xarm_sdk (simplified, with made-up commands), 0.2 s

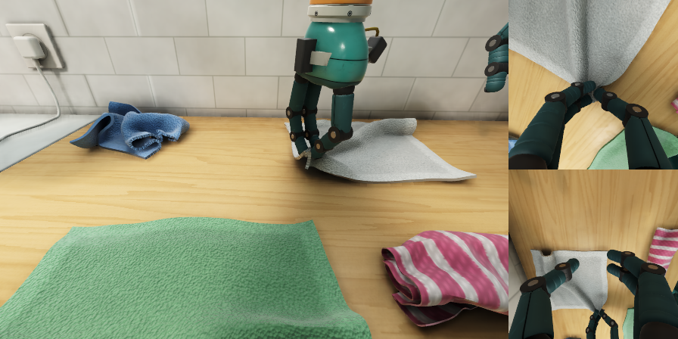R 481 -332 1004, 0 -1 -100, -100 1 0, 40, tips 0 -29 145, 12 28 146, -12 28 147. L 474 -84 924, 6 0 -100, -90 -43 -6, 0, tips 0 10 146, 12 -4 148, -12 -8 147. Base. Head 0 33. Camera 197 0 1063, 84 0 -54, 0 -100 0
right.set_servo_cartesian([480.7, -331.8, 1004.2, -179.8, -0.3, -90.5])
right.set_gripper_position(271)
right.move_thumb(0.0, -29.4, 145.2)
right.move_index(11.5, 27.9, 146.4)
right.move_middle(-11.5, 28.0, 146.7)
left.set_servo_cartesian([473.8, -84.2, 924.4, -176.8, -1.6, -64.7])
left.set_gripper_position(0)
left.move_thumb(0.0, 9.6, 145.8)
left.move_index(11.5, -4.4, 147.5)
left.move_middle(-11.5, -7.7, 146.6)
base.move(0.0, 0.0, 0.0)
head.move(0.0, 33.0)

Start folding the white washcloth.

right.set_servo_cartesian([480.8, -331.9, 1003.7, -179.8, -0.3, -90.4])
right.set_gripper_position(272)
right.move_index(11.5, 28.0, 146.4)
right.move_middle(-11.5, 28.7, 146.4)
left.set_servo_cartesian([461.7, -63.0, 925.4, -176.9, -0.4, -69.2])
left.move_thumb(0.0, -4.5, 139.3)
left.move_index(11.5, 7.8, 141.9)
left.move_middle(-11.5, 2.2, 142.4)
base.move(-0.2, 0.0, 0.0)
